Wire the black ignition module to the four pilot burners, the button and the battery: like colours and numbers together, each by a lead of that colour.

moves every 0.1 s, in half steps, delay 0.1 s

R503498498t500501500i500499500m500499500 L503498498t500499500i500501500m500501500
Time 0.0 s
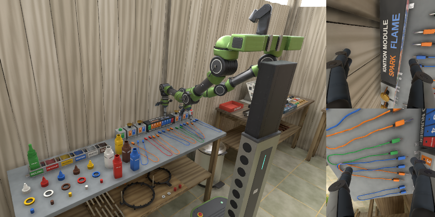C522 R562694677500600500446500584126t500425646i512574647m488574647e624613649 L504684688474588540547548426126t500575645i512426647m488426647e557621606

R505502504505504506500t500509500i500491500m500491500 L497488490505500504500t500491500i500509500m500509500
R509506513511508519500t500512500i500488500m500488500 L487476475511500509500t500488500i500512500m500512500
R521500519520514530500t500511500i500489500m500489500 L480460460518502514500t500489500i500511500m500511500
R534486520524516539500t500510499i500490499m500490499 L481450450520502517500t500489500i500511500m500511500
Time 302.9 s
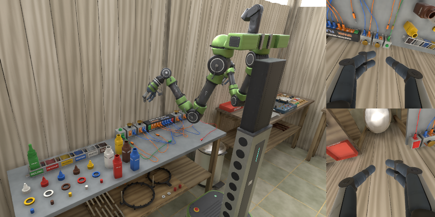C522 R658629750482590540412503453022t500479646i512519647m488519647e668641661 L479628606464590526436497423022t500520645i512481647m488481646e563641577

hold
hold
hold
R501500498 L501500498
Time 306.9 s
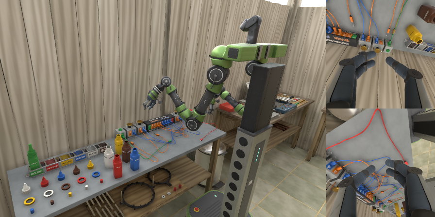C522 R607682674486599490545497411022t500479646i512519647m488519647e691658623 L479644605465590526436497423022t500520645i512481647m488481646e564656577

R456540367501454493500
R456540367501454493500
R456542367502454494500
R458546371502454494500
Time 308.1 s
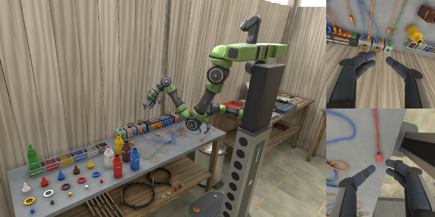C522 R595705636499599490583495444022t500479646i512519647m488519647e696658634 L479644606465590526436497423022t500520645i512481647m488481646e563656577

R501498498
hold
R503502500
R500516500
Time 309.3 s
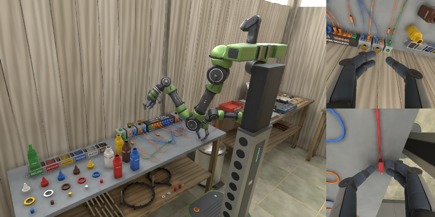C522 R594721636500599490583495445022t500479646i512519647m488519647e695658634 L479644605465590526436497423022t500520645i512481647m488481646e563656577

R503510500
hold
R504504498
hold
Rt500503501i500496500m500496500
Rt500504501i500495500m500495500
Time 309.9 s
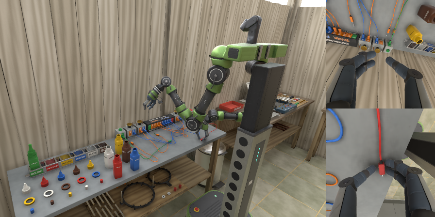C522 R594721637499600490583496445020t500481645i512519647m488519647e695658634 L479644605465590526436497423022t500520645i512481647m488481646e563656577

Rt500504500i500495500m500495500
Rt500506500i500495500m500495500
Rt500506500i500495500m500495500
Rt500503500i500495500m500495500
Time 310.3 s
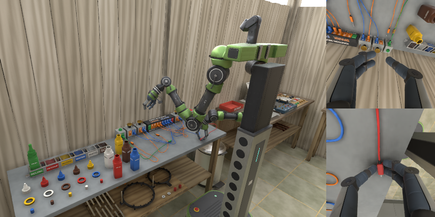C522 R593721637499600490583496445011t500485646i512513647m488513647e695658635 L479644605465590526436497423022t500520645i512481647m488481646e563656577

R507506498500500497500t500505498i500496498m500496498
Rt500515492i500488494m500488494
Rt500525487i500482491m500482491
Rt500526486i500480490m500480490
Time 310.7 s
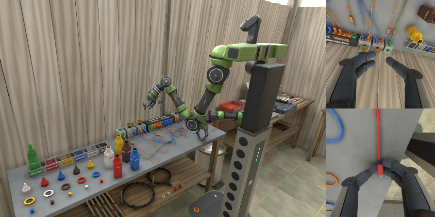C522 R594722636499600491583495445008t500487644i512512646m488512646e695658635 L479644605465590526436497423022t500520645i512481647m488481646e563656577

R504500498t500524487
R506488502
R508474506
R510458510
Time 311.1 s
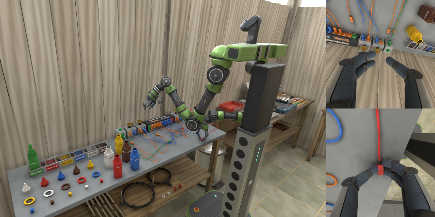C522 R594720637500600490583495445007t500487644i512512646m488512646e695658634 L479644605465590526436497423022t500520645i512481647m488481646e563656577

R513452513
R510456513
R510466510
hold
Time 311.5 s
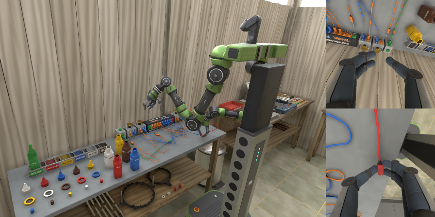C522 R596713639500600490583495444007t500487644i512512646m488512646e697657634 L479643605464590526436497423022t500520645i512481647m488481646e563656577

R504492501
hold
hold
R490484512
R477470528500502500500
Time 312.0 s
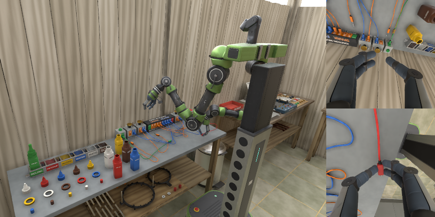C522 R596712639500600490583495445007t500487644i512512646m488512646e697657633 L479644605465590526436497423022t500520645i512481647m488481646e563656577

R467460553497520497500
R465460575495542493500
R467464594492562491500
R468466606489572491500
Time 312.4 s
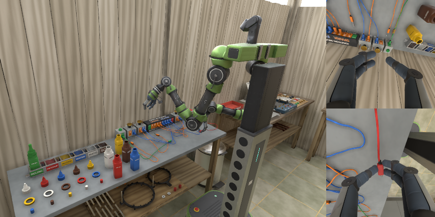C522 R590705649500599488574491433007t500487644i512512646m488512646e686659632 L479643605464590526436497423022t500520645i512481647m488481646e563656577

R467458610491570492500
R464448608492560494500
R459434601495542496500
R456426593497526497500
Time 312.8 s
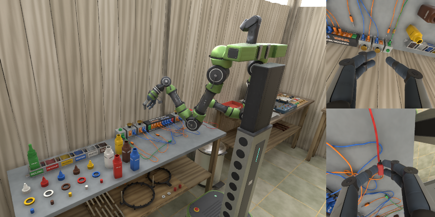C522 R583696670498598481539483409007t500487644i512512646m488512646e669660636 L479644606465590526436497423022t500520645i512481647m488481646e563656577

R451418586
R450416581
R447412578502498501500
R447414578
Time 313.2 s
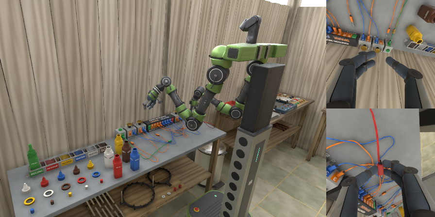C522 R575684683498598480534482408007t500487644i512512646m488512646e653657644 L479644605465590526436497423022t500520645i512481647m488481646e564656577

R438426576500510500500t500523488i500480490
R431448573496528499500
R429490553491552498500
R435532530486570499500
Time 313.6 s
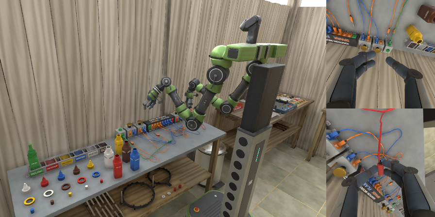C522 R563672697496598479525481405007t500487644i512512646m488512646e637650655 L479644605464590526436497423022t500520645i512481647m488481646e564656577

R445568504484580500500
R452584489485584503500
R458594482486586504500
R460596480487586507500
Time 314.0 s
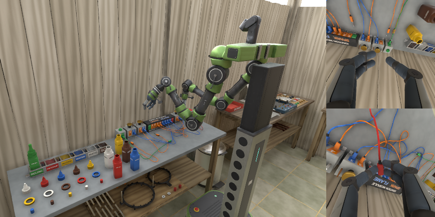C522 R553684698485595474479471406007t500487644i512512646m488512646e632647656 L479644605465590526436497423022t500520645i512481647m488481646e564656577

R462600480485584509500t500523489m500479490
R463598483487580510500
R466592491490564510500
R470580502494544508500
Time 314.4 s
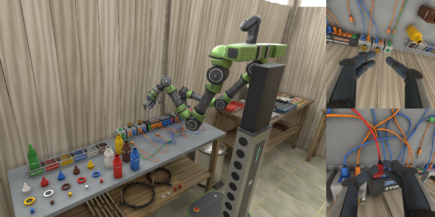C522 R545701694468592478439462430007t500487644i512512646m488512646e629646656 L479644605465590526436497423022t500520645i512481647m488481646e564656577

R480564509498524506500
R487546513
R492526509
hold
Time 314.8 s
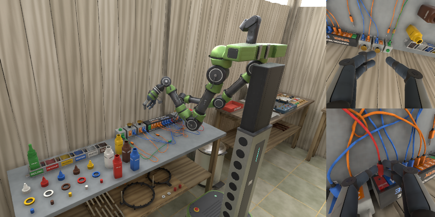C522 R541713696463591481431459441007t500487644i512512646m488512646e626643658 L479644605465590526436497423022t500520645i512481647m488481646e564656577

hold
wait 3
R504498501
R506498502
hold
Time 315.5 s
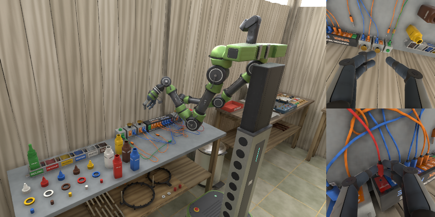C522 R541713696463591481431459440007t500487644i512512646m488512646e626643658 L479644605465590526436497423022t500520645i512481647m488481646e564656577

hold
hold
R498498509498500499500
R495498516
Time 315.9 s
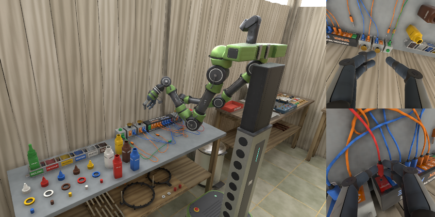C522 R541713697463591481431459441007t500487644i512512646m488512646e626643658 L479644605465590526436497423022t500520645i512481647m488481646e564656577

R491498521498500499500
R489498520
R488498518
R488496518
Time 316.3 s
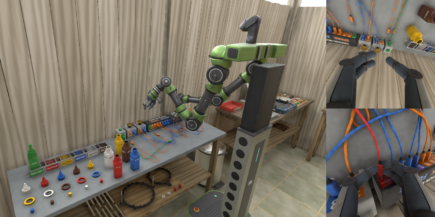C522 R538714700464591480430459441007t500487644i512512646m488512646e622639661 L479644605465590526436497423022t500520645i512481647m488481646e564656577

R488496521t500522489m500478489
R487496523
R489498520
R492496517
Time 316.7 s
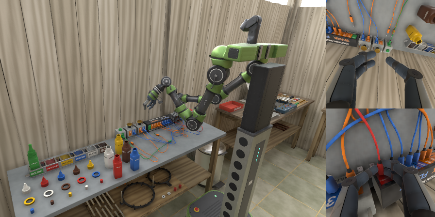C522 R537714701464591479431459441007t500487644i512512646m488512646e619636663 L479643605464590526436497423022t500520645i512481647m488481646e564656577

R501496506t500524487i500480491m500480491
R507496498
R508496496
R508496496
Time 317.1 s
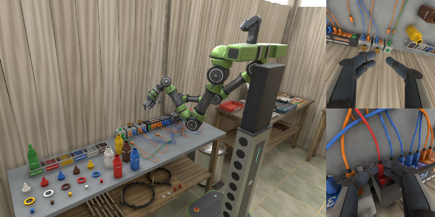C522 R538714701464591480431459441007t500487644i512512646m488512646e621638662 L478644606465590526436497423022t500520645i512481647m488481646e563656577

hold
hold
hold
Rt500518491i500484493m500484493
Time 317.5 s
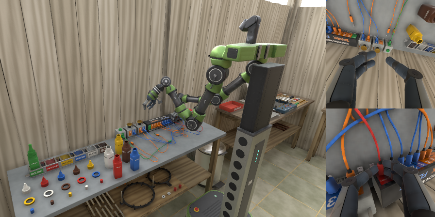C522 R538713701463591480431459441008t500487644i512512646m488512647e622639662 L478644605465590526436497423022t500520645i512481647m488481646e564656577

Rt500506497i500495498m500494498
Rt500499500i500501500m500501500
Rt500498500i500502500m500502500
Rt500497500i500503500m500503500
Rt500497500i500503500m500503500
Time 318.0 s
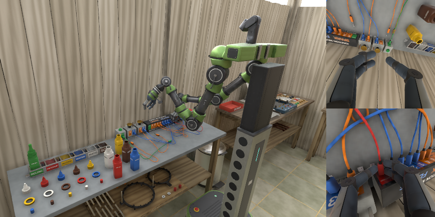C522 R538713701463591480430459441014t500484644i512515647m488516647e622639662 L479644605465590526436497423022t500520645i512481647m488481646e564656577

Rt500498500
Ri500502500m500503500
R503496500t500499501i500502500 L503500503
R513480500t500498501 L508514509498500499500
R526458500t500498501 L516532521497498495500
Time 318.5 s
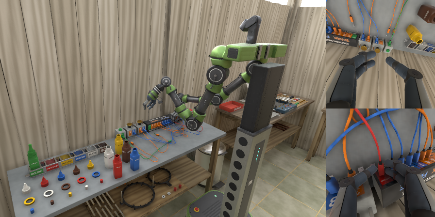C522 R538713701463591480430459441019t500482645i512518647m488519647e622639661 L479644606465590526436497423022t500520645i512481647m488481646e564656577

R550438502503502500500 L525558539495498491500
R572428507507504498500t500499500 L534578553494498488500
R595428520510506498500t500499500 L540594566493498484500
R608432536513508497500 L543604571491498482500
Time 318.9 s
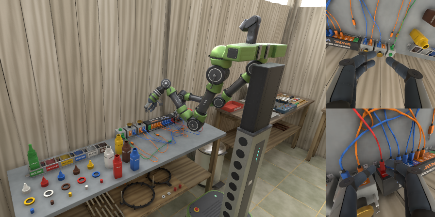C522 R547703702464592483429461441021t500481645i512519647m488519647e632647658 L483655613470593523436498423022t500520645i512481647m488481646e569657578

R616436545514510496500 L545608572491496482500
R617438549517510495500 L545610572491496482500
R619438550518508497500 L542610572494498482500
R620438549521506499500 L542610572494498482500
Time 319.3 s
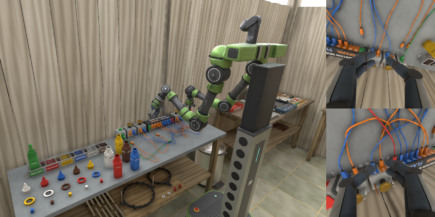C522 R566691710465593493426468442021t500480645i512519647m488519647e644653655 L490674625480596517438500421022t500520645i512481647m488481646e572657579

R620438549523506500500 L542608572494498482500
R619438547523506498500 L543606571492498481500
R617438549521508496500 L538596564493498484500
R617438549519508495500 L533582555494498485500
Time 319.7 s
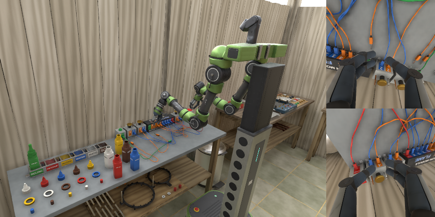C522 R587681719465593507423475441021t500480645i512519647m488519647e655656651 L497694638490599512439504421022t500520645i512481647m488481646e571656584

R616438548518508494500 L523558539
R616438548519510492500 L517538524498500493500
R616438548516510493500 L508518509
R616438548515512491500
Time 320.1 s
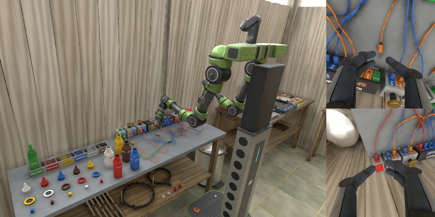C522 R610668729469593521419486443021t500480645i512519647m488519647e661658650 L501704645496600509440505420022t500520645i512481647m488481646e569655588

R616438548512512492500
R616438548510512490500 L501498498
R615438549509510492500
R615438549511510493500
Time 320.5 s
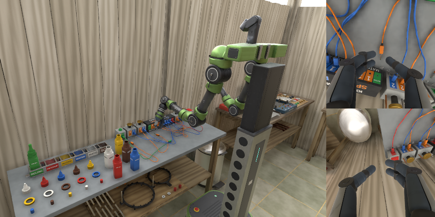C522 R630658738475593528415493448021t500480645i512519647m488519647e663657653 L501704645497600509440505420022t500520645i512481647m488481646e569655588

R615438549512510494500
R613440545513508493500
R599446539513506493500
R582456533512506494500
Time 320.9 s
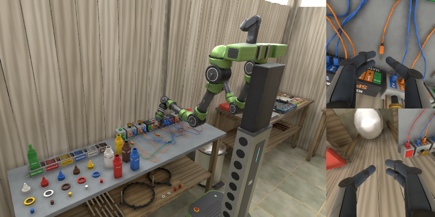C522 R648648746479591535413499451021t500480645i512519647m488519647e666656659 L502704645497600509440505420022t500520645i512481647m488481646e569655588

R555470521508504496500
R534482512505502497500
R516490505
R506494499
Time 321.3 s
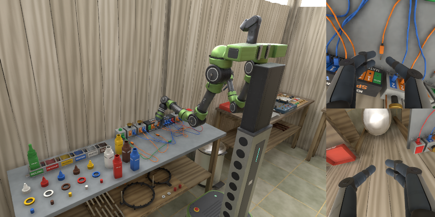C522 R657643750482590540412503453021t500480645i512519647m488519647e667656662 L502704645496600509440505420022t500520645i512481647m488481646e569655588

hold
hold
hold
hold
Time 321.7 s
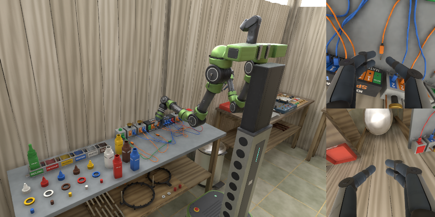C522 R657643750482590540412503453021t500480645i512519647m488519647e667656662 L502704645496600509440505420022t500520645i512481647m488481646e569655588

hold
hold
R498500496
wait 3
L501516498
L501534498
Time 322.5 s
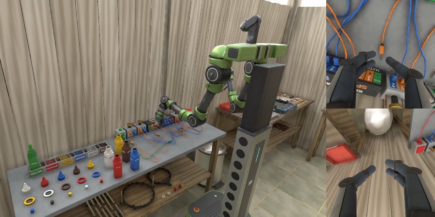C522 R657643750482590540412503453021t500480645i512519647m488519647e667656661 L502704645496600509440505420022t500520645i512481647m488481646e569655588

L501552498
L501558498
L501558498
L501554498
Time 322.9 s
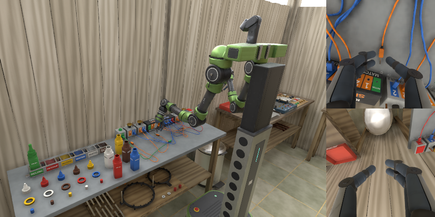C522 R657643750482590540412503453021t500480645i512519647m488519647e667656661 L502713645497600509440505420022t500520645i512481647m488481646e569655588

L501544498
L501534498
L501520498
hold
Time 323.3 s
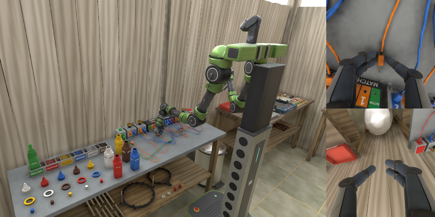C522 R657643750482590540412503453021t500480645i512519647m488519647e667656661 L502721645497600509440505420022t500520645i512481647m488481646e569655588

hold
L501504498
hold
Lt500497500i500504500m500504500
Lt500496500i500505500
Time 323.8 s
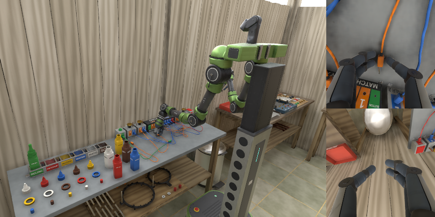C522 R657643750482590540412503453021t500480645i512519647m488519647e667656661 L502721645496600509440505420021t500520645i512482647m488482646e569655588

Li500505500m500504500
Lt500496500i500505500m500504500
R501498498 Lt500496500i500505500m500504500
Li500505500m500504500
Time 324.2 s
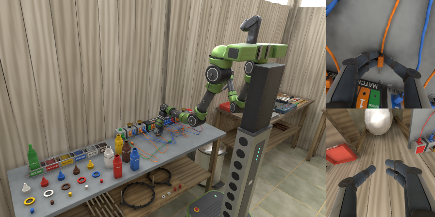C522 R657643750482590540412503453021t500480645i512519647m488519647e667656661 L501721645496600509440505420012t500516645i512487647m488486647e569655588

Lt500501500i500506500m500505500
Lt500491497i500507497m500507498
Lt500481491i500514493m500513494
Lt500473486i500519490m500518491
